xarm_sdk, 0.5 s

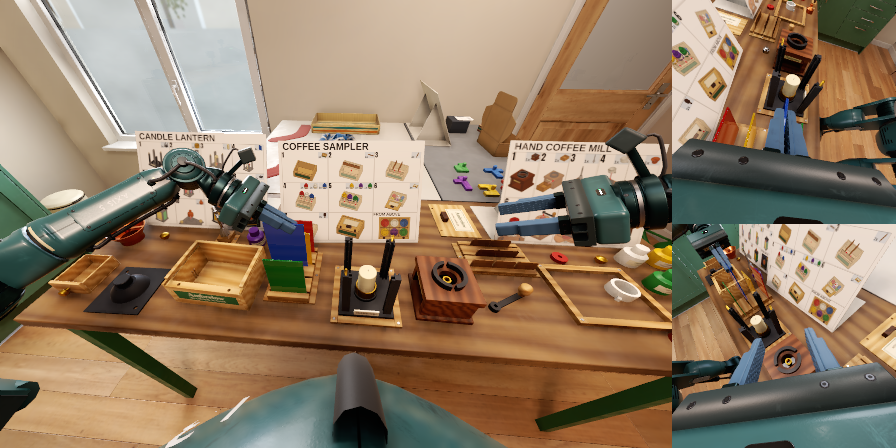R 430 -264 260, 40 74 -55, 88 -47 0, 55. L 456 127 195, -2 -82 -57, -100 0 3, 3. Base. Camera 113 6 502, 76 5 -65, 7 -100 0
right.set_servo_cartesian([429.9, -263.5, 259.6, 179.6, -56.9, 62.1])
right.set_gripper_position(421)
left.set_servo_cartesian([456.5, 127.2, 194.6, 176.7, -55.2, -87.5])
left.set_gripper_position(24)
base.move(0.0, 0.0, 0.0)

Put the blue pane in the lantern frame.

right.set_servo_cartesian([430.1, -263.3, 259.8, 179.6, -56.9, 62.1])
left.set_servo_cartesian([460.2, 98.0, 279.7, 177.5, -55.2, -87.7])
left.set_gripper_position(3)
base.move(0.1, 0.1, 0.0)
